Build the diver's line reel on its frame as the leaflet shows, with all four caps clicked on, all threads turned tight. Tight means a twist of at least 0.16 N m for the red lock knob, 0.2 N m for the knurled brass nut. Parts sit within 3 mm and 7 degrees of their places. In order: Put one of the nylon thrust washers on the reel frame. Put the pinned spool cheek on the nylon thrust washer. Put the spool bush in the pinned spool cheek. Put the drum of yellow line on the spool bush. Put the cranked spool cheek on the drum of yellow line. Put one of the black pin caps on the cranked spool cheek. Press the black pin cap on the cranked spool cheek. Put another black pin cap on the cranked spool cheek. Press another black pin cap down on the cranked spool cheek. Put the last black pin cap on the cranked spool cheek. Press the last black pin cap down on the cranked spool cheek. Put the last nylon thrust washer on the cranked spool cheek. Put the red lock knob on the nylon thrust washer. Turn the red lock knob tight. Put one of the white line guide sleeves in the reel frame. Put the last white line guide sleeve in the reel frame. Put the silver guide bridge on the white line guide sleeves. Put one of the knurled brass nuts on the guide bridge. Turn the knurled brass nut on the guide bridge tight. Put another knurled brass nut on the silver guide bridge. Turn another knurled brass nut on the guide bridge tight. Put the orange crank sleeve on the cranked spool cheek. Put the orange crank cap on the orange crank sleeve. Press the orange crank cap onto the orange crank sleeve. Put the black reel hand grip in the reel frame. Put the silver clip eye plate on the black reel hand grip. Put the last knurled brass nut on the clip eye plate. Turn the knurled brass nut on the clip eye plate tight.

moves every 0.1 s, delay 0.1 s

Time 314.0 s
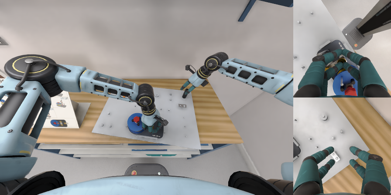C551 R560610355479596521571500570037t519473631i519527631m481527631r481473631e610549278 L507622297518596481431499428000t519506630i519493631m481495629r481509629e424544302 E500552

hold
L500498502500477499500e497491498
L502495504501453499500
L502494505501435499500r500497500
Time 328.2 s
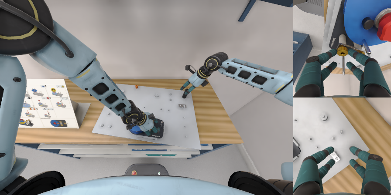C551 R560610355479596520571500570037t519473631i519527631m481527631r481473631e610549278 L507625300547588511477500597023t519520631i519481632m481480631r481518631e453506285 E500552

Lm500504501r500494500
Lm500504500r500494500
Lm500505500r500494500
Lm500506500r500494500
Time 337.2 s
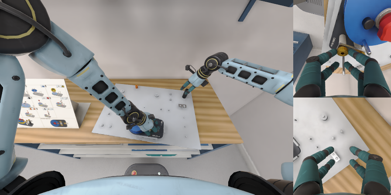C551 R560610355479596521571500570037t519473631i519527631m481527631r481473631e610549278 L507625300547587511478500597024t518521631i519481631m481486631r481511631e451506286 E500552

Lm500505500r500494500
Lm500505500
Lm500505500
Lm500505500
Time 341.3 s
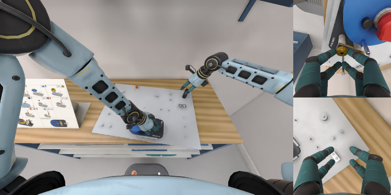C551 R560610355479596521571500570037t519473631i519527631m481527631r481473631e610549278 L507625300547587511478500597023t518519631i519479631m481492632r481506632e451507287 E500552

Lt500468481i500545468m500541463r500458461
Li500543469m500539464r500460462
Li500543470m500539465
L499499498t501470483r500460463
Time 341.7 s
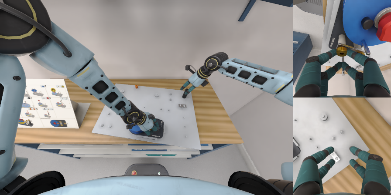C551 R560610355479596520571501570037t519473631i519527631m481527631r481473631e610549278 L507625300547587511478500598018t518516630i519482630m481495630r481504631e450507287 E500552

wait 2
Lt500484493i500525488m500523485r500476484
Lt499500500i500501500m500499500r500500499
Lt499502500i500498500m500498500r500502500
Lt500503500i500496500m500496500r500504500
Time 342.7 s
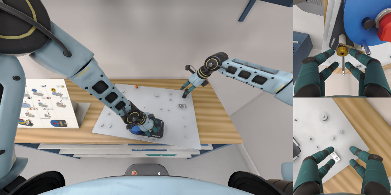C551 R560610355479596521571500570037t519473631i519527631m481527631r481473631e610549278 L507625300547587511478500597036t518526630i519474631m481481631r481517631e450507287 E500552

Lr500504500
hold
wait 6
Lt500497500i500504500m500504500r500495500
hold
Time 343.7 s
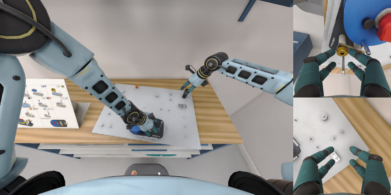C551 R560610355479596520571500570037t519473631i519527631m481527631r481473631e610549278 L507625300547587511478500597031t518524630i519477631m481477631r481523631e450507287 E500552

Lt500496500m500504500r500495500
Lt500497500i500504500m500504500r500495500
Lt500497500i500504500m500504500r500495500
Lt500501500i500499500m500504500r500495500
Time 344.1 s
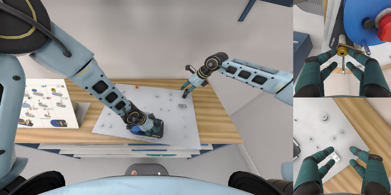C551 R560610355479596521571500570037t519473631i519527631m481527631r481473631e610549278 L507625300547587511478500597023t518520631i519480631m481482631r481517631e450507287 E500552

Lm500504500r500495500
Lm500504500r500495500
Lm500504500r500495500
Lt500501500m500504500r500495500
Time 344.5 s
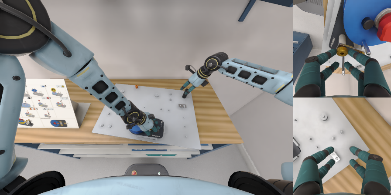C551 R560610355479596520571500570037t519473631i519527631m481527631r481473631e610549278 L507625300547587511478500597025t518521630i519479631m481486631r481511631e450507287 E500552

Lm500504500r500495500
Lm500504500r500495500
Lm500502500
Lt500490497i500517494m500515493r500485492
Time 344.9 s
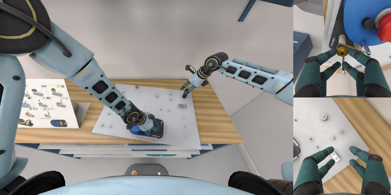C551 R560610355479596520571500570037t519473631i519527631m481527631r481473631e610549278 L507625300547587511478500597026t518522631i519479631m481490631r481506631e450507287 E500552

Lt500477491i500534483m500530480r500470478
Lt500469484i500544470m500540466r500461464
hold
Lm500539467
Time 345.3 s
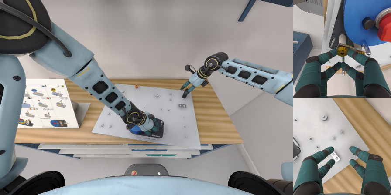C551 R560610355479596520571500570037t519473631i519527631m481527631r481473631e610549278 L507625300547587511478500597018t518517629i519483630m481493629r481502629e450507287 E500552

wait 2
L499499498500506500500
L499499498500513500500
L499499497500518500500
L499499497500518500500
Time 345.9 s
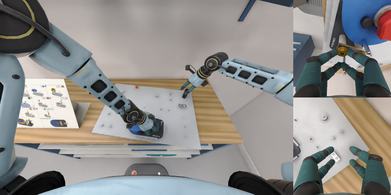C551 R560610355479596521571501570037t519473631i519527631m481527631r481473631e610549278 L507625300548587506487501599018t518517629i519483630m481493629r481503629e445509290 E500552

L498499498500513500500
hold
Li500543469
hold
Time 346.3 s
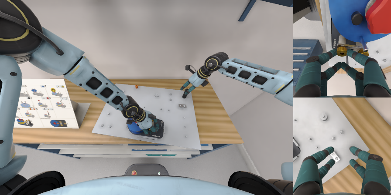C551 R560610355479596521571501570037t519473631i519527631m481527631r481473631e610549277 L507625299549587499501501600018t519517629i519483630m481493629r481503629e440512292 E500552

hold
Lt500485494i500525488m500523486r500478485
Lt500499500i500499500m500501500r500501500
Lt500502500i500498500m500498500r500502500
L499500498t500504500i500496500m500496500r500504500
Lt500507500i500495500m500488500r500511500
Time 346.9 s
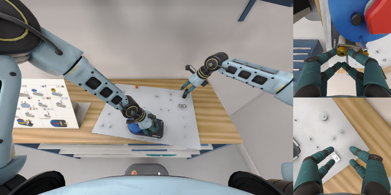C551 R560610355479596520571500570037t519473631i519527631m481527631r481473631e610549278 L507625299548587499501501600022t519518629i519480631m481492630r481505630e440512292 E500552

Lt499509501i500494500m500487501r500516501
Lt499506501i500498500m500489501r500515501
Lt500502502m500493501
L499493499t500498501
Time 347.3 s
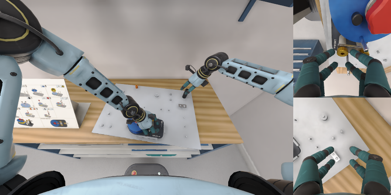C551 R560610355479596521571500570037t519473631i519527631m481527631r481473631e610549278 L507625299548588499501501600035t518527630i519475631m481480631r481518631e440512292 E500552

L499482499t500496500
L496474511501507504500t500499500m500501500r500499500
L490474533502519510500t500495499i500509498m500510498r500490498
L482481556504532517500t500498500i500502500m500501500r500499500
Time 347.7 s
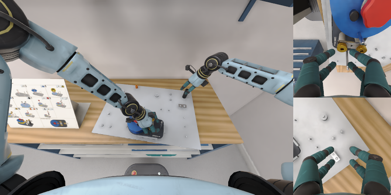C551 R560610355479596521571500570037t519473631i519527631m481527631r481473631e610549278 L507619301546589497506500600032t518525631i519476631m481478631r481522631e434510291 E500552

L477491573506541522500t500493499i500509498m500509498r500491498
L476499580510546524500t500500501i500498501m500496501r500504501e514540523
L478503580514548523500e524541521
L479504578518548521500e525538517
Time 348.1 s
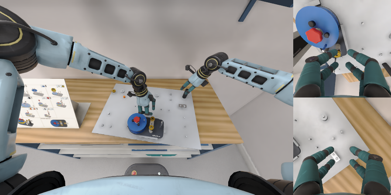C551 R560610355479596521571500570037t519473631i519527631m481527631r481473631e610549278 L500616323522597489547499588021t518520630i519482630m481483630r481516630e433520296 E500552

L479505576521548518500t500501500e522535513
L478505574524547515500e514528509
L478506573526548512500r500501500e503525506
L477506572528548508500e490523505
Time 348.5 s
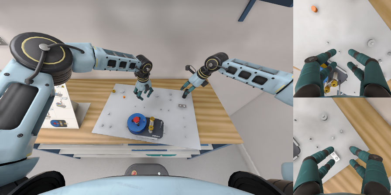C551 R560610355479596521571500570037t519473631i519527631m481527631r481473631e610549277 L492618351498600506589499546027t518522631i519479631m481478631r481521631e439533301 E500552

L477506571529548504500
L477509567528546499500
L478515561526544496500
L481521548521535495500
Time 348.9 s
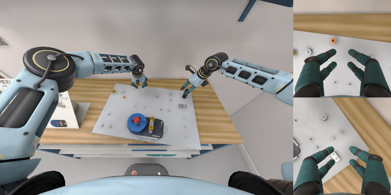C551 R560610355479596521571500570037t519473631i519527631m481527631r481473631e610549277 L484621380509591540598498483027t518522631i519478631m481478631r481522631e432544303 E500552

L485524530515522496500
L492520514509511498500
L497512504
hold
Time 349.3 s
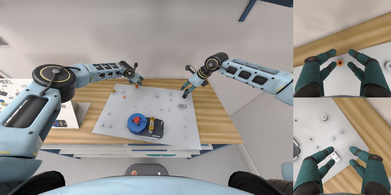C551 R560610355479596520571500570037t519473631i519527631m481527631r481473631e610549277 L481628391524583550590499457027t518522631i519478631m481478631r481522631e429553303 E500552

hold
hold
hold
L498507499
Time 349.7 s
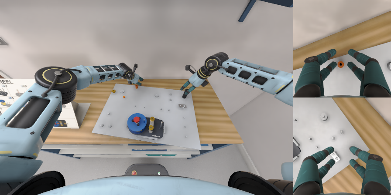C551 R560610355479596521571500570037t519473631i519527631m481527631r481473631e610549277 L480629391524583551590500457027t518522631i519478631m481478631r481522631e429553303 E500552

L496513499
L496517498
L497514498
L499509498
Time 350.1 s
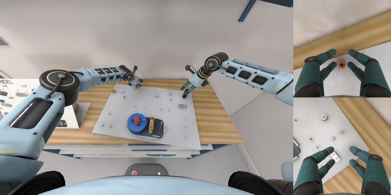C551 R560610355479596520571500570037t519473631i519527631m481527631r481473631e610549277 L480633391524583551590500457027t518522631i519478631m481478631r481522631e430556303 E500552

hold
hold
Lt500495500i500505500m500506500r500495500
hold
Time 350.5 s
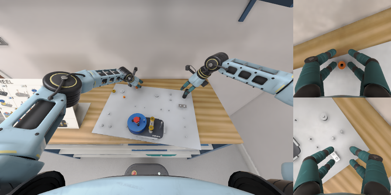C551 R560610355479596521571500570037t519473631i519527631m481527631r481473631e610549277 L480635391524583551590500457026t518521631i519479631m481479631r481521631e430558303 E500552

Lt500495500i500505500r500495500
Lt500495500i500505500m500506500r500495500
Lt500495500i500505500m500506500r500495500
Lt500495500i500505500m500501500r500499500
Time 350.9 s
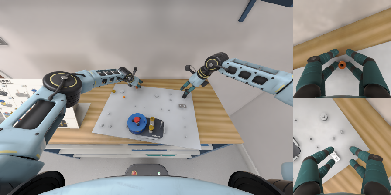C551 R560610355479596520571500570037t519473631i519527631m481527631r481473631e610549277 L480635391524583551590500457013t518514631i519485631m481485632r481517632e430558303 E500552

Lt500495500i500505500
L499500498t500495500i500505500m500500499r500500499
Lt500495500i500505500
Lt500495500i500505500
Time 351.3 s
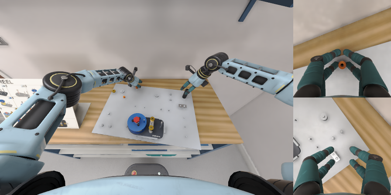C551 R560610355479596520571500570037t519473631i519527631m481527631r481473631e610549277 L480635391524583551590500457001t518508631i519491631m481484632r481517631e430558303 E500552

Lt500496500i500505500
Lt500498499i500503499m500505499r500495499
L499498498t500496497i500507496m500510497r500490497
L499492498t500498498i500504497m500506498r500494498
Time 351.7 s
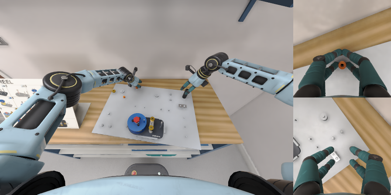C551 R560610355479596520571500570037t519473631i519527631m481527631r481473631e610549277 L480635391524583551590500457000t518506631i519493631m481485631r481516631e430558303 E500552

L499485499i500503498
L499480499
L500479498
L499485498
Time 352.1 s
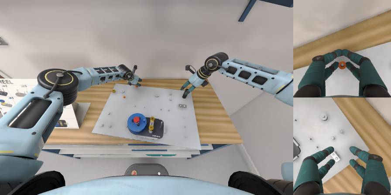C551 R560610355479596520571500570037t519473631i519527631m481527631r481473631e610549277 L480630392524583551590500457000t518506630i519493630m481485631r481516631e429555303 E500552

L499492498
hold
hold
hold
L502496486500505500500
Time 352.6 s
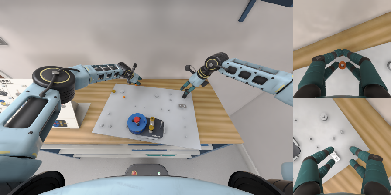C551 R560610355479596520571500570037t519473631i519527631m481527631r481473631e610549277 L480627392524583551590500457000t518506630i519493630m481485631r481516631e428553303 E500552

L505493472500512500500
L509488452500522499500
L512485437500529499500e458481487
L514482426500535499500
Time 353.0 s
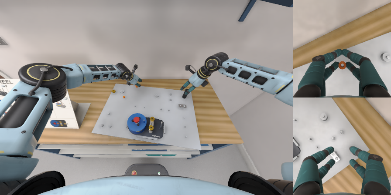C551 R560610355479596520571501570037t519473631i519527631m481527631r481473631e610549277 L481626383530583548584500446000t518506630i519493630m481485631r481516631e421549301 E500552

L515481420499538500500
L516480418499539500500
L517479417498540500500
L517479417498540499500e474501484
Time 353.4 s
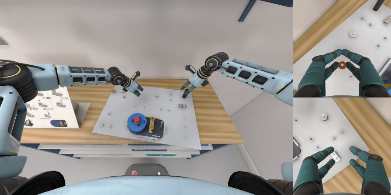C551 R560610355479596520571501570037t519473631i519527631m481527631r481473631e610549277 L487619357548582531554501416000t518506630i519493630m481485631r481516631e406543295 E500552

L517480417498540499500
L515482420498539499500
L514486426499536500500
L510495442499528500500
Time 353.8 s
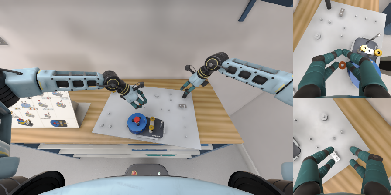C551 R560610355479596520571501570037t519473631i519527631m481527631r481473631e610549278 L493612328556582506509500400000t518506630i519493630m481485631r481516631e397543290 E500552

L507503460499520500500
L504505478
hold
hold
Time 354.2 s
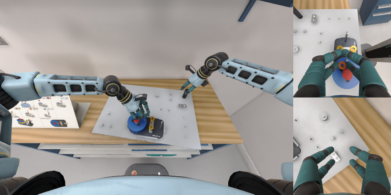C551 R560610355479596520571500570037t519473631i519527631m481527631r481473631e610549278 L496612311556582490482500402000t518506630i519493630m481485631r481516631e397545290 E500552

hold
hold
L500500498
L501500496500501500500
L502500494e503497502
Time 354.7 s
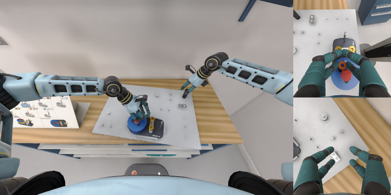C551 R560610355479596521571500570037t519473631i519527631m481527631r481473631e610549278 L496612310556582489481500402000t518506630i519493630m481485631r481516631e397545290 E500552

L503500493
L504499493
L504500493
L503500493
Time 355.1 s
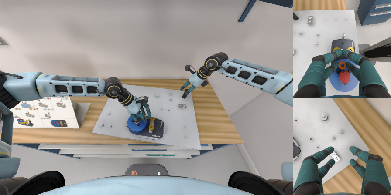C551 R560610355479596521571500570037t519473631i519527631m481527631r481473631e610549278 L497612309556582489481500402000t518506630i519493630m481485631r481516631e397544290 E500552

L502500495500501500500
L500501497
L500502499
L499504499
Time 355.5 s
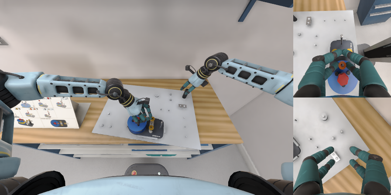C551 R560610355479596520571500570037t519473631i519527631m481527631r481473631e610549278 L498612307555582488480500402000t518506630i519493630m481485631r481516631e398544291 E500552

L499505499
L499506499
L500506499
L500506499
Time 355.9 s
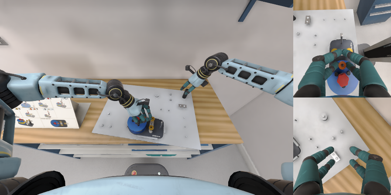C551 R560610355479596520571500570037t519473631i519527631m481527631r481473631e610549278 L498614307555582488480499402000t518506630i519493630m481485631r481516631e398545291 E500552

L500506498
L499506498
L499506498
L499505499
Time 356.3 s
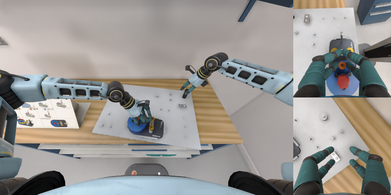C551 R560610355479596520571500570037t519473631i519527631m481527631r481473631e610549278 L498616307555582488480500402000t518506630i519493630m481485631r481516631e399546291 E500552

L500505499
L500506499
L500506499
L499506499
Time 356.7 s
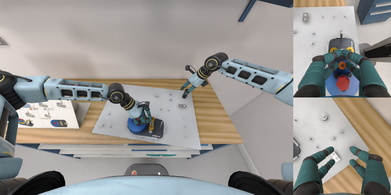C551 R560610355479596521571500570037t519473631i519527631m481527631r481473631e610549278 L498619307555582488480499402000t518506630i519493630m481485631r481516631e399547291 E500552

L499506499
L500505499
L500503499
hold
